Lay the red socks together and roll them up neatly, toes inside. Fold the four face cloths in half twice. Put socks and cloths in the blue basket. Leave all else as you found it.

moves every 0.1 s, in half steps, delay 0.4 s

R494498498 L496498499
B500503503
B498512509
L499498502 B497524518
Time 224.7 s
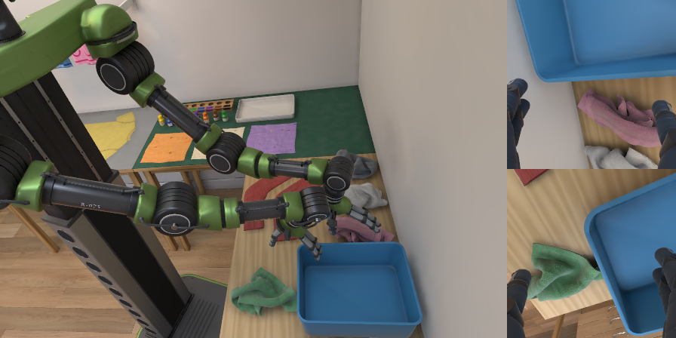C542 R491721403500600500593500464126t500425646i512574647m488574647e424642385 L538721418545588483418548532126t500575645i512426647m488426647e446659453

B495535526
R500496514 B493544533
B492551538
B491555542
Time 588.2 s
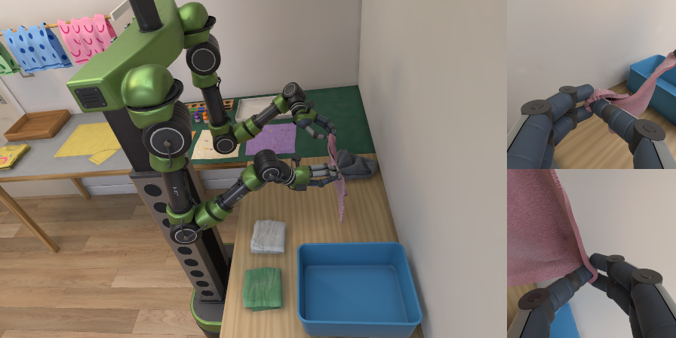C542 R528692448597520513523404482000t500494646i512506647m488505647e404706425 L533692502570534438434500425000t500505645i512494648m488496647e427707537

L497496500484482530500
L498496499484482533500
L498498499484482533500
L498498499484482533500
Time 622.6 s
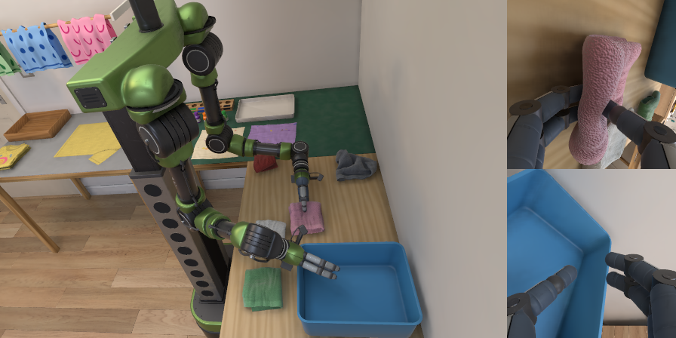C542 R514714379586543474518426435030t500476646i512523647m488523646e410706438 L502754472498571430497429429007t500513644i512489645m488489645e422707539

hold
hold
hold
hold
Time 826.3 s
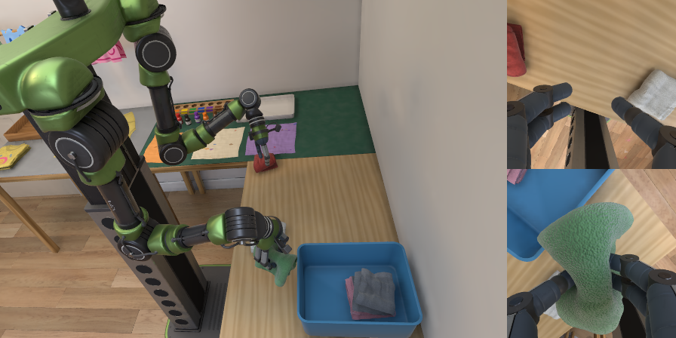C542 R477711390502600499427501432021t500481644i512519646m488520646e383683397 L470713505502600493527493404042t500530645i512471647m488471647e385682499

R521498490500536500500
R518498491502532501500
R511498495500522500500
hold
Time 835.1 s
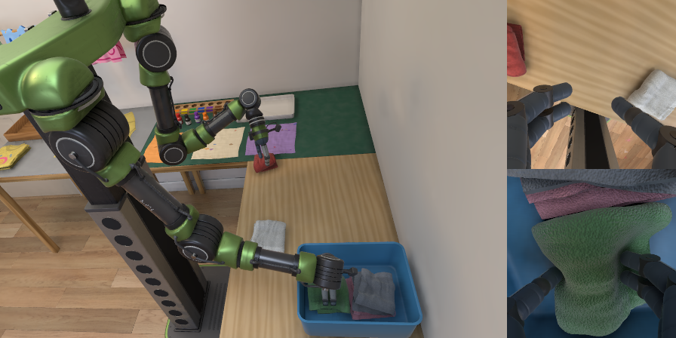C542 R513757388500600500493500400062t500460645i512539646m488539646e431676387 L470713505502600493527493404042t500530645i512471647m488471647e385682498

hold
R498498499
Rt500496500i500504500m500504500
hold
R498500499
Rt500499500m500501500
Rt500497500i500503500m500503500
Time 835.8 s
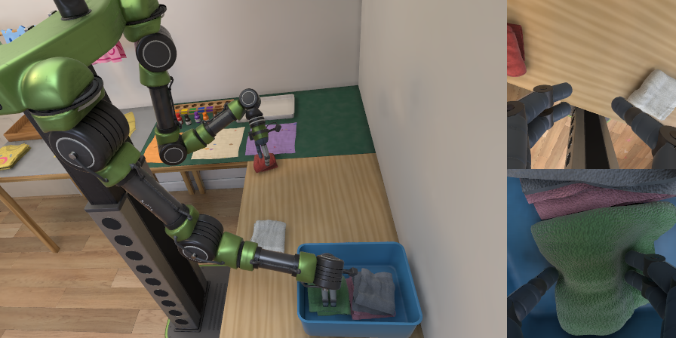C542 R513757387500600500493500400070t500456645i512543646m488543646e431676387 L470713505502600493527493404042t500530645i512471647m488471647e385682498

R497498498
Rt500497500i500504500m500504500
R498498496t500496500i500504500m500504500
hold
hold
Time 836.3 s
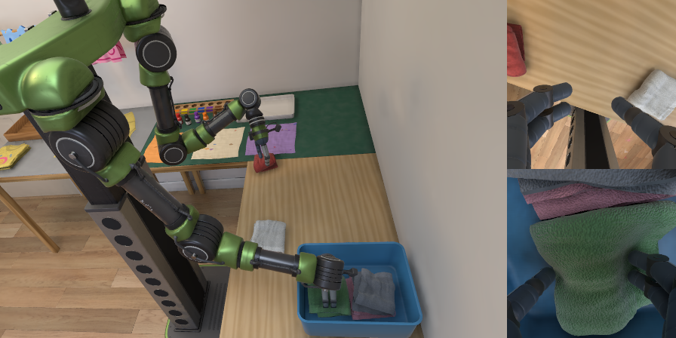C542 R513757387500600500493500400077t500452645i512546646m488546646e431676387 L470713505502600493527493404042t500530645i512471647m488471647e385682498

hold
Ri500501500m500501500
hold
hold
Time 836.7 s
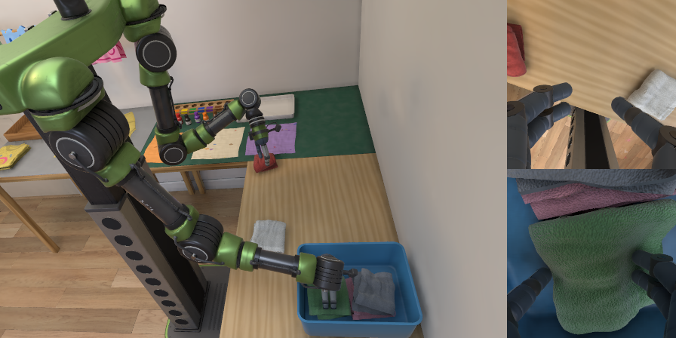C542 R513757387500600500493500400086t500448645i512551646m488551647e431676386 L470713505502600493527493404042t500530645i512471647m488471647e385682498

R497490500
R497480500
R497470500
R498464499
R500458500500502500500
R501454498500504500500
R504448498
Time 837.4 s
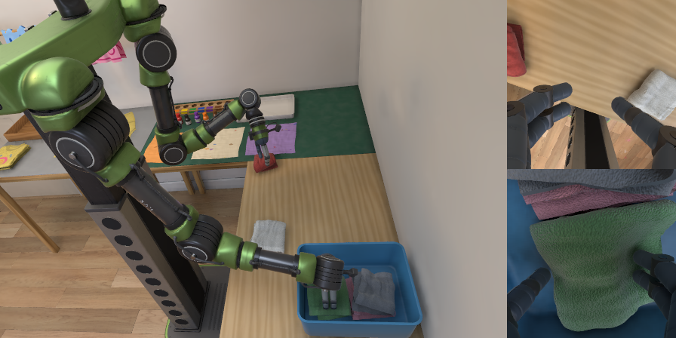C542 R513756387500600500493500400087t500447645i512551646m488552647e430676386 L470713505502600493527493404042t500530645i512471647m488471647e385682498

R506442495500504500500
R512434494500504500500
R513428492500506500500
R516420491
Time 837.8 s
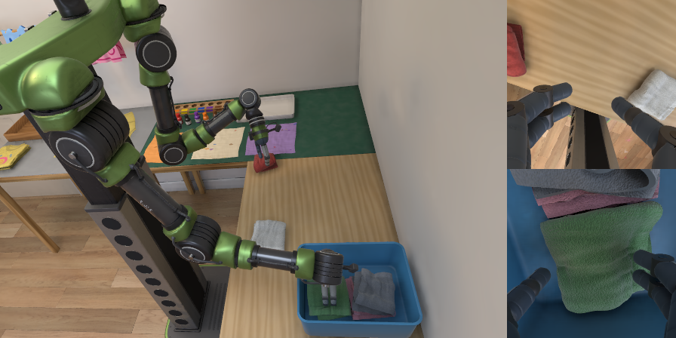C542 R513749386500600500492500400087t500447645i512551646m488552647e428677387 L470713505502600493527493404042t500530645i512471647m488471647e385682498

R516422491500504500500
R511442495
hold
R500490500
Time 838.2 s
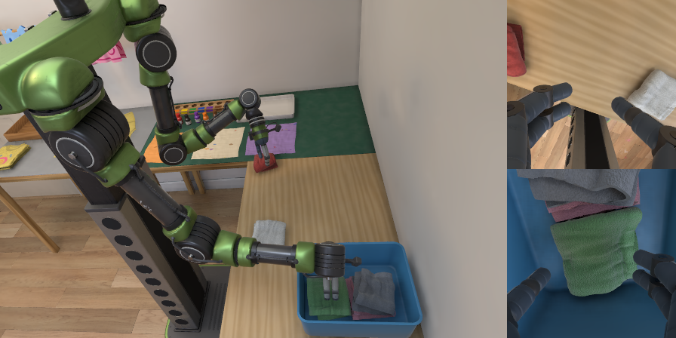C542 R515738385500600500489500401087t500447645i512551646m488552647e429677387 L470713505502600493527493404042t500530645i512471647m488471647e385682498

hold
hold
R491518503t500497500i500503500m500503500
R482536505500498500500t500496500i500504500m500504500
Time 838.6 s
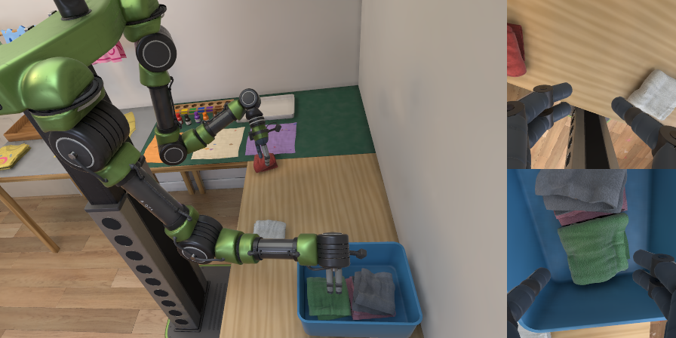C542 R517728384500600500487500401087t500447645i512551646m488552647e431676386 L470713505502600493527493404042t500530645i512471647m488471647e385682498

R477550506t500496500i500505500m500505500
R478552507500496500500t500497500
R479550505t500496500i500504500m500504500
R481548506501496498500t500496500i500504500m500503500
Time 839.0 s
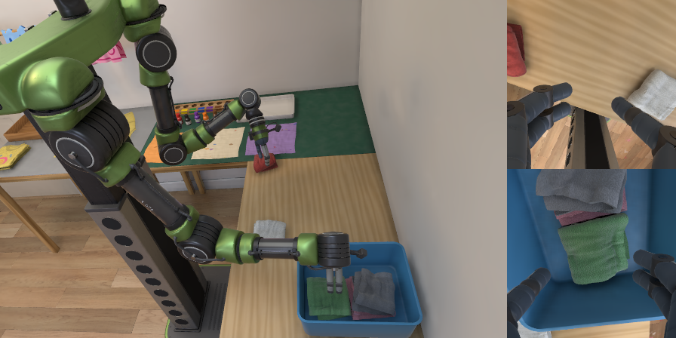C542 R517728384500600500487500401089t500446645i512552646m488552647e431676386 L470713505502600493527493404042t500530645i512471647m488471647e385682498

R482546505t500495500i500505500m500504500
R488544504500496500500m500504500
R489542502500496500500t500496500i500504500m500505500
R493540503t500497500i500503500
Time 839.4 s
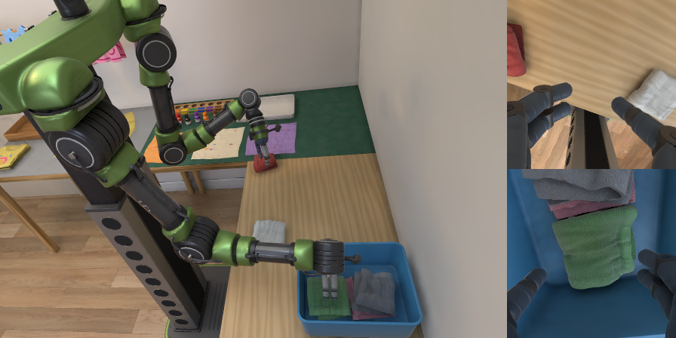C542 R514737385500600500489500401098t500442645i512557647m488557647e428677387 L470713505502600493527493404042t500530645i512471647m488471647e385682498

R494540501
R497538500
R498536499
R498532499
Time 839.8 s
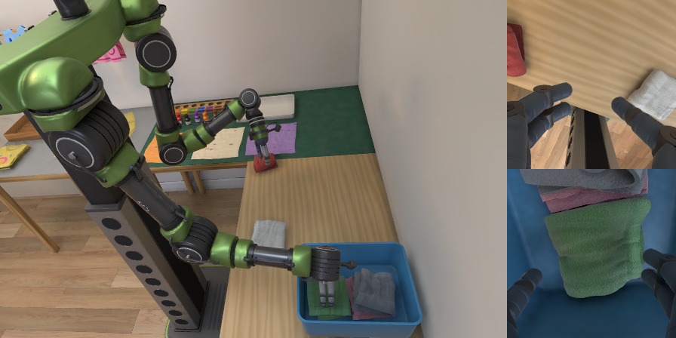C542 R511745386500600500491500400108t500437645i512562647m488562647e426678387 L470713505502600493527493404042t500530645i512471647m488471647e385682498

R498532499
R498528499
R498520499
hold
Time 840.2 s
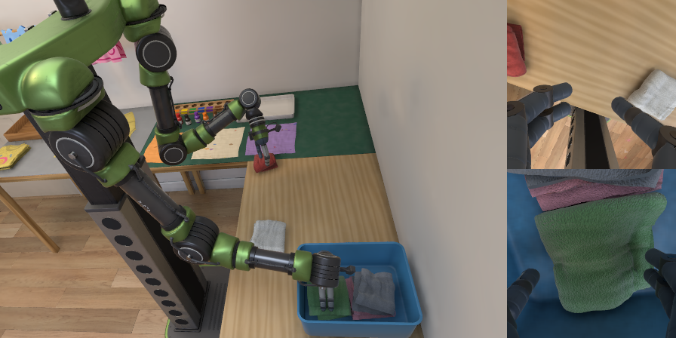C542 R511752386500600500492500400112t500435645i512564647m488564647e427677387 L470713505502600493527493404042t500530645i512471647m488471647e385682498

hold
R497500500
hold
Rt500503500i500497500m500497500
